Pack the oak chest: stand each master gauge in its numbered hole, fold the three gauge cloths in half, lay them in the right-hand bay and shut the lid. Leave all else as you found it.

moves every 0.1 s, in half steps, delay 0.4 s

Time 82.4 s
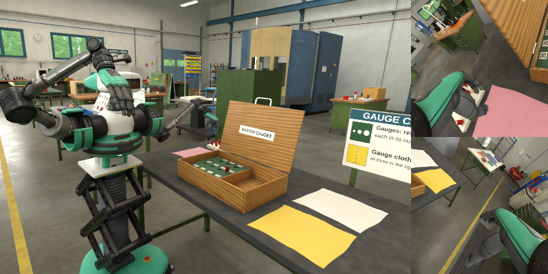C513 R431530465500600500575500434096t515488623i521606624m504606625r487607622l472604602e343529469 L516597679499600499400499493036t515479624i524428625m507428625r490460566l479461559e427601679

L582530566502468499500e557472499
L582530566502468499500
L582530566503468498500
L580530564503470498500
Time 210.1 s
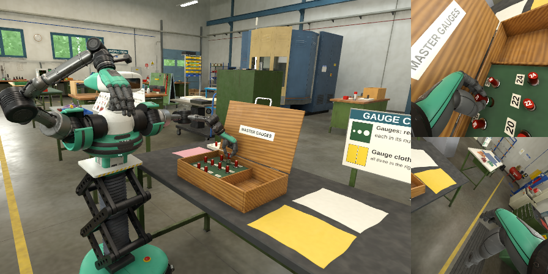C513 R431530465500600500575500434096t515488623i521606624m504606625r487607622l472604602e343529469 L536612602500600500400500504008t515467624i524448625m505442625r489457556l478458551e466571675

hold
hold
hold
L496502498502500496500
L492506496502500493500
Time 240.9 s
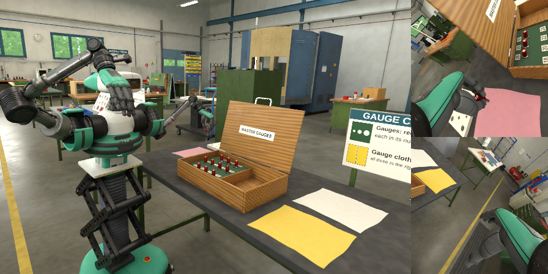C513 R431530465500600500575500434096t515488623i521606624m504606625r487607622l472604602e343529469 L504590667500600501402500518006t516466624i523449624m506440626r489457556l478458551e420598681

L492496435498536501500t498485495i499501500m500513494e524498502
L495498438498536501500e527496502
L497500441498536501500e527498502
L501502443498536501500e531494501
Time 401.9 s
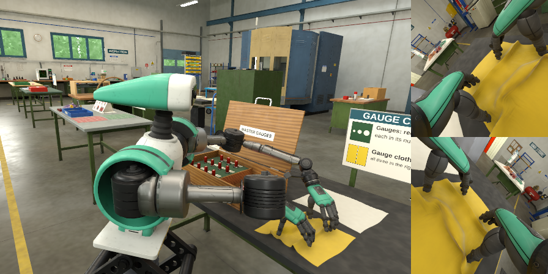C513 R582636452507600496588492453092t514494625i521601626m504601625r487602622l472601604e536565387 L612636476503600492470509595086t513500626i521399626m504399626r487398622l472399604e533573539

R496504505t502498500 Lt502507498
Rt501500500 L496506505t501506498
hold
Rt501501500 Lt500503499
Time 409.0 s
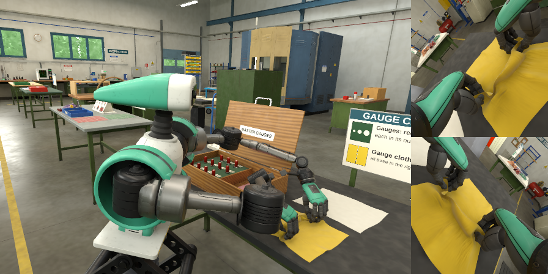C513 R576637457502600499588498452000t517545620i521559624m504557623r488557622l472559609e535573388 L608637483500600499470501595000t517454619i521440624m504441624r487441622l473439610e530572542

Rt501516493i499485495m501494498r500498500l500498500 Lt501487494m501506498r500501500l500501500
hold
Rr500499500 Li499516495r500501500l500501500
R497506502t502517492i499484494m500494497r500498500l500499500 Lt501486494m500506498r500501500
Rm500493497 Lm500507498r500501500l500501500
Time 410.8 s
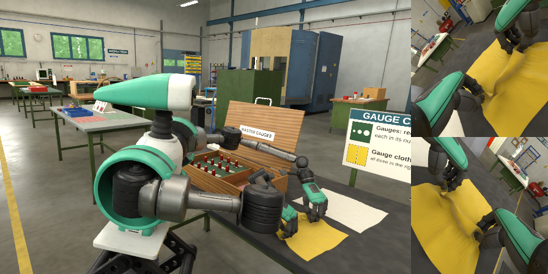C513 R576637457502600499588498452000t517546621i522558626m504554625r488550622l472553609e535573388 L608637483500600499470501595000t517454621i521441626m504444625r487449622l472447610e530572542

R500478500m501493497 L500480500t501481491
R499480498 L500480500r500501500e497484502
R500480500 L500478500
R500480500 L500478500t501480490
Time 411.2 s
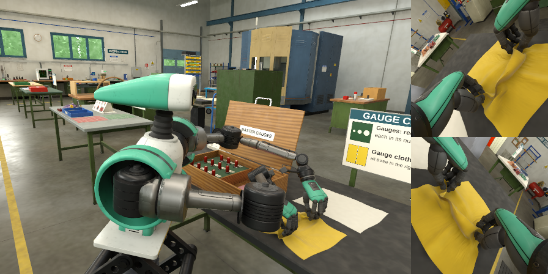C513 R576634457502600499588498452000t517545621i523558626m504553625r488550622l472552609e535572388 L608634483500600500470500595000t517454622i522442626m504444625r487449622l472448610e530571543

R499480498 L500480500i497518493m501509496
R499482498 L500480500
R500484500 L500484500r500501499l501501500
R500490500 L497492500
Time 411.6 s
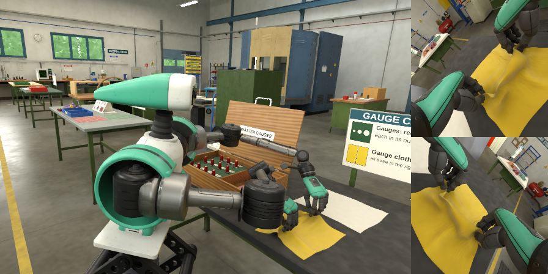C513 R576630457501600499588498452000t517546622i522558626m504553625r488549622l473552609e535569387 L608631483500600500470500596000t517455622i523443626m503445625r487450622l472448610e530568543

L500496500
R500498500
hold
L499500498
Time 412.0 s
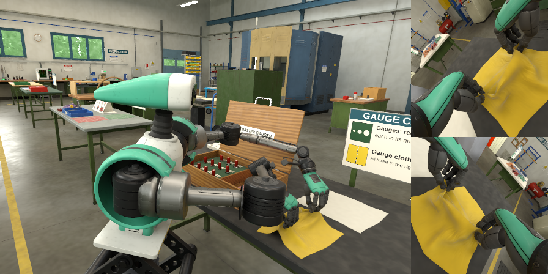C513 R576626457501600499588498452000t517546622i522558626m504553625r488549622l473552609e536568387 L608626483500600500470500596000t517455622i521443626m503445625r487451622l472449610e530567544

hold
hold
hold
hold
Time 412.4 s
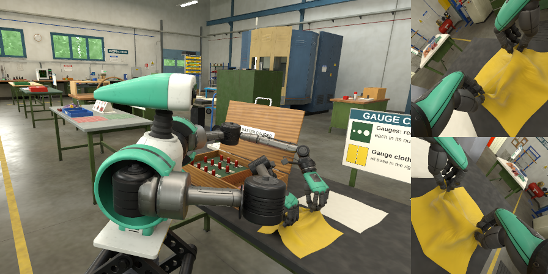C513 R576625457501600499588498452000t517546622i522558626m504553625r488549622l473552609e536567387 L608626483500600500470500596000t517455622i521443626m503445625r487451621l473449610e530567544

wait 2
R499494498 L498494501
R499486498500498500500 L498486501
R499474498 L500474503502500499500
R499466498500498500500 L500464503502500496500
R498460497 L498456504
R498456497501498502500 L496454505502502499500
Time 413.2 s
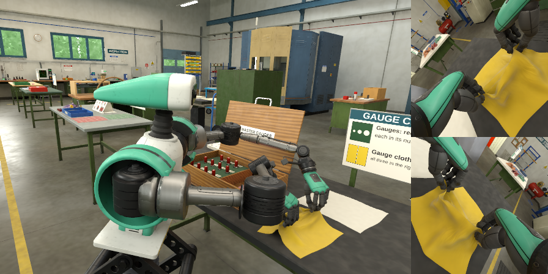C513 R576625457501600499588498452000t517546622i522558626m504553625r488549622l473552609e536567387 L608626483500600500470500596000t517455622i521443626m503445625r487451621l473449610e530567544

R500456497 L499454506503502498500
R500456497500498503500e499488493 L499456506
R500456497498496501500e499484496 L499456506503500498500e500478503
R498456497e498470494 L498454504503502498500e497476502
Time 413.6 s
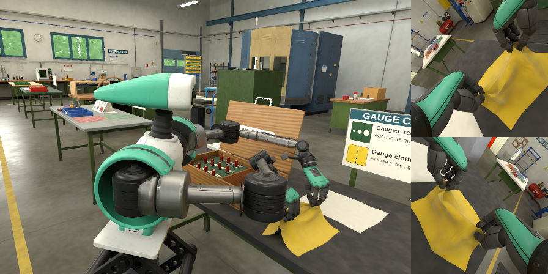C513 R576619457501600499588498453000t517546622i522558626m504553625r488549622l473552609e536564386 L608619484501600501470500596000t517455622i521443626m503445625r487451621l473449610e529564545

R498452497500496500500e495454494 L498450504504502495500e497476502
R496446498500496500500e494456492 L498444504504502495500
R497440500500494500500e492454493 L498438504505502494500
R496436501500492500500e490448497 L497436502507504492500i499519492
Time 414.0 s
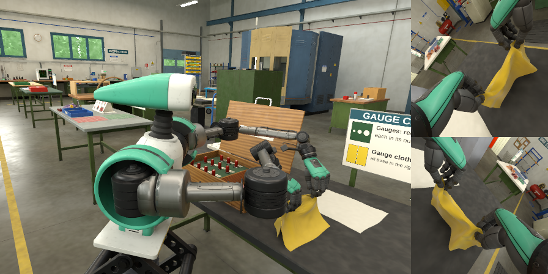C513 R576611457500600500589500455000t517546622i522558626m504553625r488549622l473552609e536561385 L608611485503600502471499596000t517455622i521443626m503445625r487451621l473449610e528561546

R497432500500492500500e489450496 L497434502508504491500
R496432501500492500500 L498432504508504491500
R496434501500492500500e489462499 L498436501508504491500t500479490i495517493m501508496r500501500e499486496
R496440501498494501500e484452499 L498440501508504494500i494517493e501476494
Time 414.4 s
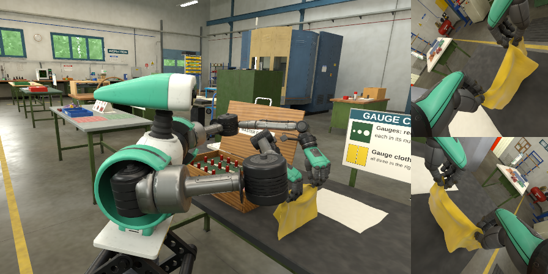C513 R576599456500600500591500458000t517546622i522558626m504554625r488549622l473552609e535552384 L607599486507600505473497596000t517455622i521443626m503445625r487451621l473449610e527556546

R497452500500496500500e484456499 L498454501506502495500e501472494
R497472500500496500500 L500470503505502496500i495519492m501508496l500501500
R500484500 L501486502
hold
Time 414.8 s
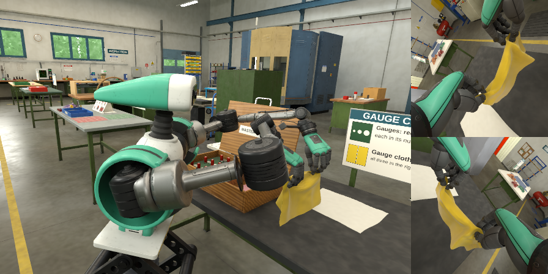C513 R575586457501600500593499463000t517546622i522558626m504554625r488549622l473552609e532543383 L607586487513599510475493597000t520455622i526444626m503446625r487451621l473449610e527552546

Lt502480490
hold
hold
hold
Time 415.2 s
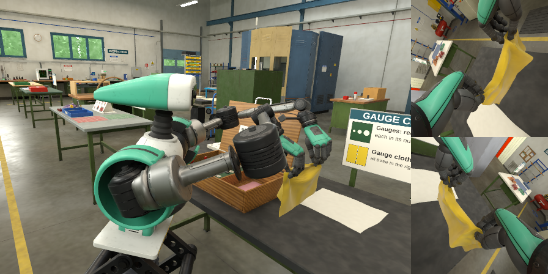C513 R574579457500600500594500465000t517546622i522558626m504554625r488549622l473552609e530537383 L607579487516598513476491597000t517454622i520442627m503447625r487452621l473450610e527548545

hold
hold
hold
hold
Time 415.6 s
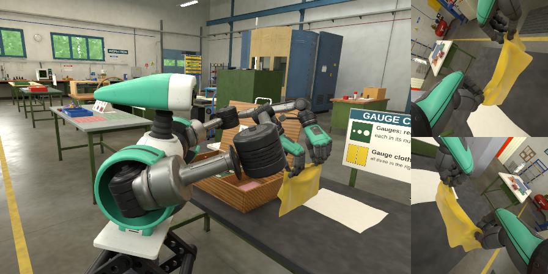C513 R575578457500600500594500466000t517546622i522558626m504554625r488549622l473552609e530537383 L607579487516598513476491597000t516454622i518442626m503447625r487452621l473450610e527548545

hold
hold
hold
hold
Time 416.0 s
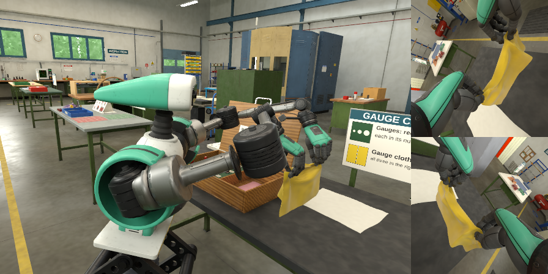C513 R575578457500600500594500466000t517546622i522558626m504554625r488549622l473552609e530537383 L607579487516598513476491597000t516454622i518442626m503447625r487452621l473450610e527548545

hold
hold
hold
hold
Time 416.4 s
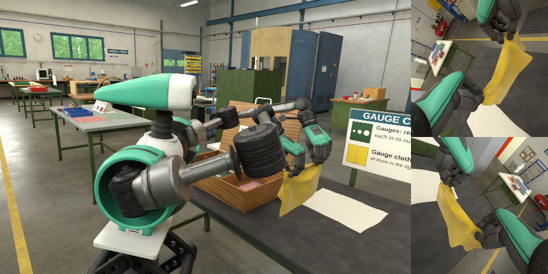C513 R575578457500600500594500466000t517546622i522558626m504554625r488549622l473552609e530537383 L607579487516598513476491597000t516454622i518442626m503447625r487452621l473450610e527548545

hold
R502498503 L505498506
R509494508 L509492511
R516486518 L518486519
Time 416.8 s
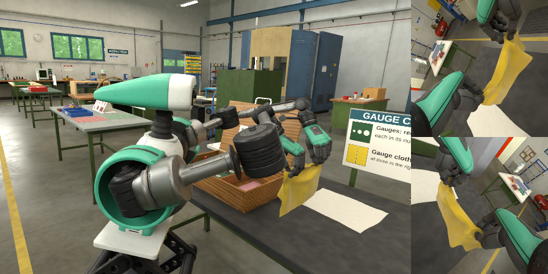C513 R575578457500600500594500466000t517546622i522558626m504554625r488549622l473552609e530537383 L607579487516598513476491597000t516454622i518442626m503447625r487452621l473450610e527548545

R521480524 L525480526
R525478529 L528478529
R525478529e494486541 L528478529
R520482522500500500500e491484530 L520482522
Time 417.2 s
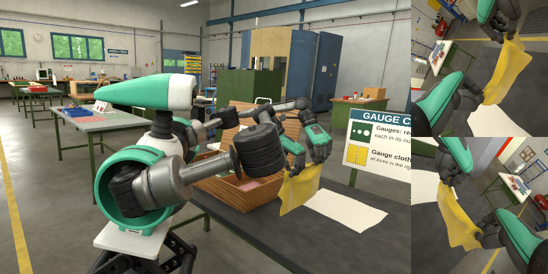C513 R576578457500600500594500465000t517546622i522558626m504554625r488549622l473552609e530537384 L608578488516598513476491597000t516454622i518442626m503447625r487452621l473450610e527548544

R513488513e490482520 L512488516
R505496506 L506494508
hold
hold
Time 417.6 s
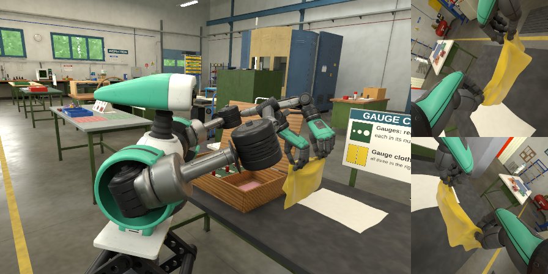C513 R580574463500600500594500466000t517546622i522558626m504554625r488549622l473552609e530535391 L613574493516598513476491597000t516454622i518442626m503447625r487452621l473450610e529547541

hold
hold
B498502500
B495506500
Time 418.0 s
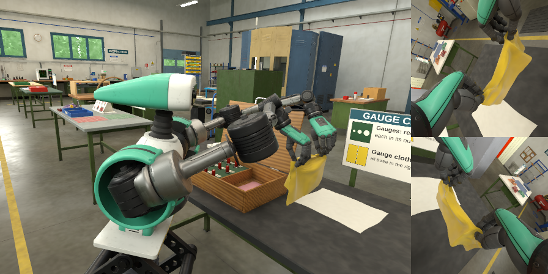C513 R582572465500600500594500466000t517546622i522558626m504554625r488549622l473552609e528533394 L614572495516598513476491597000t516454622i518442626m503447625r487452621l473450610e530546540

B490512500
B485517500
L498500507 B480523500
B476527500
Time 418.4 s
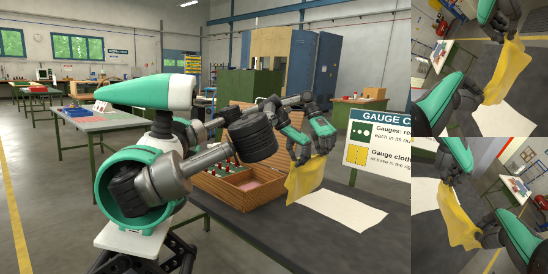C513 R582572465500600500594500466000t517546622i522558626m504554625r488549622l473552609e528533394 L614572495516598513476491597000t516454622i518442626m503447625r487452621l473450610e530546540

B472531500
B470534500
B468537500
B466539500
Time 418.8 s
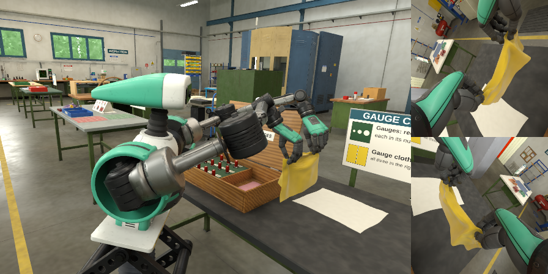C513 R576572473500600500594500466000t517546622i522558626m504554625r488549622l473552609e523533401 L609572503516598513476491597000t516454622i518442626m503447625r487452621l473450610e525546547

B464540500
B464541500
B464541500
B465540500
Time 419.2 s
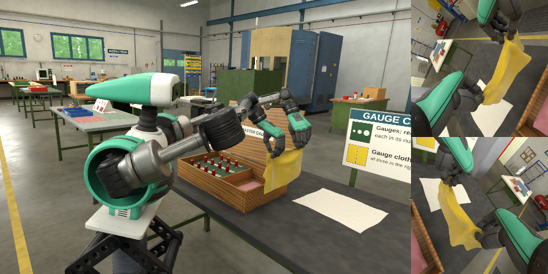C513 R565572488500600500594500466000t517546622i522558626m504554625r488549622l473552609e513533416 L597572518516598513476491597000t516454622i518442626m503447625r487452621l473450610e514546561

B467537500
B470534500
B473531500
B476528500
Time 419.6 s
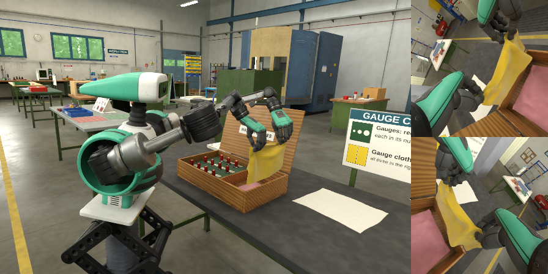C513 R552572507500600500594500466000t517546622i522558626m504554625r488549622l473552609e500533434 L584572537516598513476491597000t516454622i518442626m503447625r487452621l473450610e501546579

B480523500
B484518500
B489513500
B493508500
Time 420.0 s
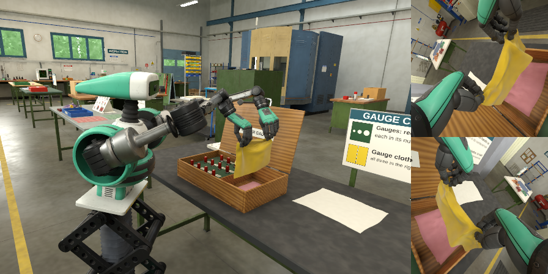C513 R541572522500600500594500466000t517546622i522558626m504554625r488549622l473552609e488533449 L573572552516598513476491597000t516454622i518442626m503447625r487452621l473450610e490546595

hold
hold
hold
hold
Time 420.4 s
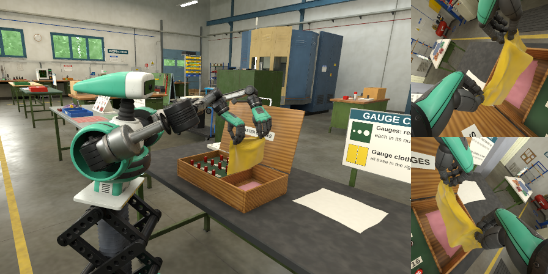C513 R535572529500600500594499466000t517546622i522558626m504554625r488549622l473552609e482533458 L568572559516598513476491597000t516454622i518442626m503447625r487452621l473450610e484546603

hold
hold
hold
hold
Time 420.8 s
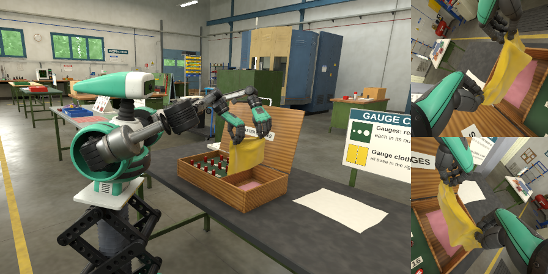C513 R536572529500600500594500466000t517546622i522558626m504554625r488549622l473552609e482533458 L568572559516598513476491597000t516454622i518442626m503447625r487452621l473450610e483546604

R500500500 L500500500
hold
hold
R499500498 L500500500
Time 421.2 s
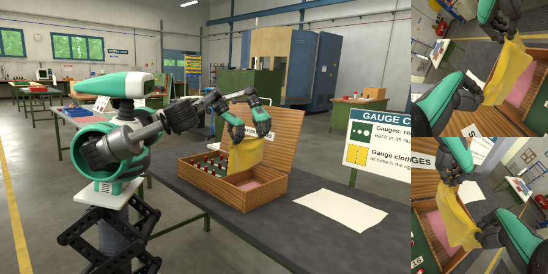C513 R535572529500600500594500466000t517546622i522558626m504554625r488549622l473552609e482533458 L568572559516598513476491597000t516454622i518442626m503447625r487452621l473450610e483546604

hold
hold
hold
hold
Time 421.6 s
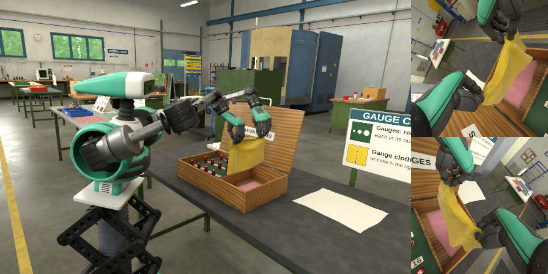C513 R535572530500600500594500466000t517546622i522558626m504554625r488549622l473552609e481532459 L568572559516598513476491597000t516454622i518442626m503447625r487452621l473450610e483546604

hold
hold
hold
hold
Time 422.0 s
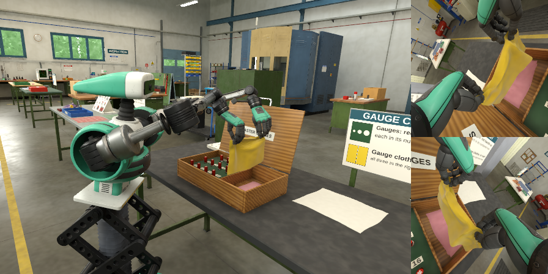C513 R535571529500600500594500466000t517546622i522558626m504554625r488549622l473552609e481532459 L568572559516598513476491597000t516454622i518442626m503447625r487452621l473450610e483546604

hold
hold
hold
hold
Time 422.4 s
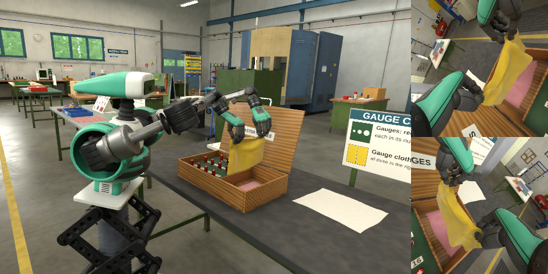C513 R535571529500600500594500466000t517546622i522558626m504554625r488549622l473552609e481532459 L568572559516598513476491597000t516454622i518442626m503447625r487452621l473450610e483546604

hold
hold
R495508504 L496506505
R490516510 L491514512
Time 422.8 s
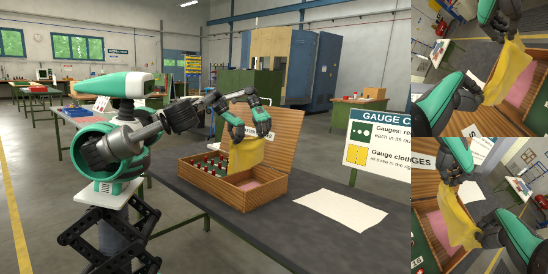C513 R535571529500600500594500466000t517546622i522558626m504554625r488549622l473552609e481532459 L568572559516598513476491597000t516454622i518442626m503447625r487452621l473450610e483546604

R481528525 L484528522
R474538535 L479540529
R469546542 L475546537
R469548542 L474548535
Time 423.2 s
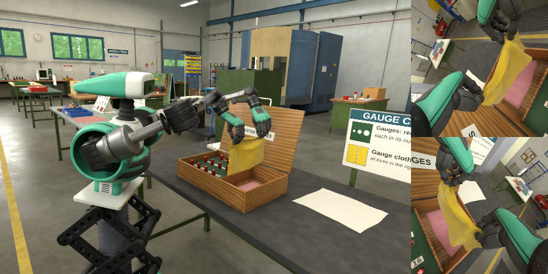C513 R535572530500600500594500465000t517546622i522558626m504554625r488549622l473552609e482532459 L568572559516598513476491597000t516454622i518442626m503447625r487452621l473450610e483546604

R473550534 L479550529
R480552523501500502500 L485550519
R490552513 L491550512
R495550506 L496548505
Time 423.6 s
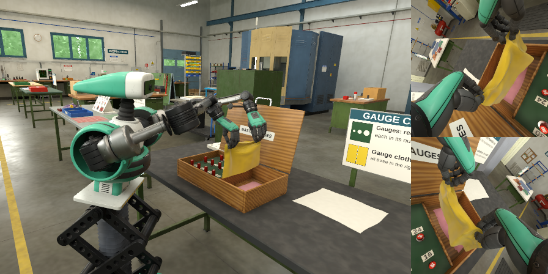C513 R530580537500600500594500465000t517546622i522558626m504554625r488549622l473552609e482535463 L563580566516598513476491597000t516454622i518442626m503447625r487452621l473450610e479550611

R495548504e511532501 L498548501e493510508
R496548501e513542497 L498548501e495510506
R497546500e513540497 L502546499e494510505
R502542496e511536494 L502544496
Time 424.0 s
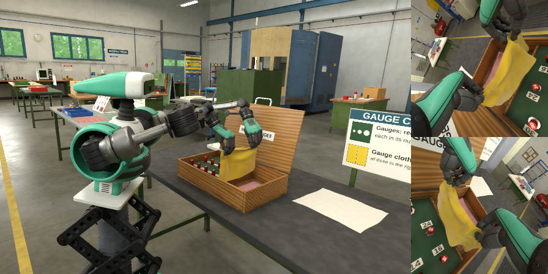C513 R527590541500600500594500465000t517546622i522558626m504554625r488549622l473552609e483538467 L560590569516598513476491597000t516454622i518442626m503447625r487452621l473450610e474554616

R505536491e511540489 L507536492
R509532485e510534487 L509530488
R512528483 L510526487
R509526483 L507524487
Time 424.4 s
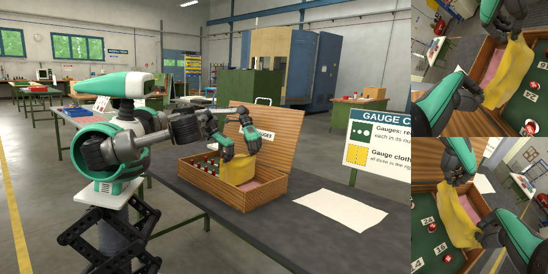C513 R527598541500600500594500466000t517546622i522558626m504554625r488549622l473552609e485545467 L560598569516598513476491597000t516454622i518442626m503447625r487452621l473450610e473557617

R506520488 L505518491
R504514492 L504512495
L503504498
hold
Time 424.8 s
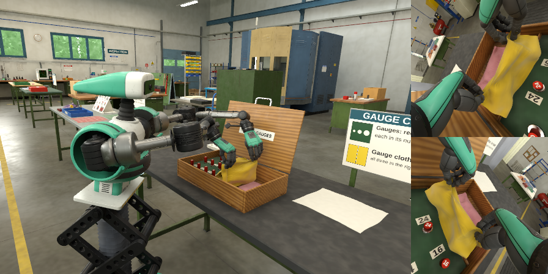C513 R529604539500600500594500466000t517546622i522558626m504554625r488549622l473552609e487551465 L562604567516598513476491597000t516454622i518442626m503447625r487452621l473450610e475558616

hold
hold
L500500500
hold
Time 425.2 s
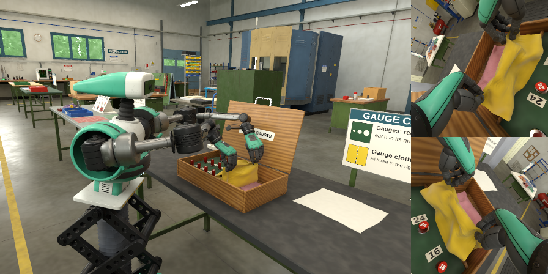C513 R530607537500600500594500466000t517546622i522558626m504554625r488549622l473552609e487552463 L563607566515598513476491597000t516454622i518442626m503447625r487452621l473450610e476559616

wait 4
R502502496 L502500499
R505504494e504518492 L505502494
R510506487e505524484 L510504487
R512510480e505522481 L514506482
R517510476e503512478 L515508481
R517510476 L515510481
